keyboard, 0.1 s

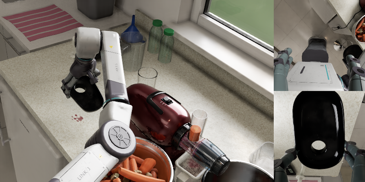R -133 798 1011, -12 96 23, -79 5 -61, 93, tips 0 -55 145, 12 56 147, -12 54 147. L -370 473 621, 0 100 0, 99 0 -12, 126, tips 0 75 145, 12 -74 147, -12 -74 147. Camera 1824, 5 62 78, 100 -9 0

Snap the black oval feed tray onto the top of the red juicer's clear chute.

R> d4 r24 s4 k1 e1 l1 x15
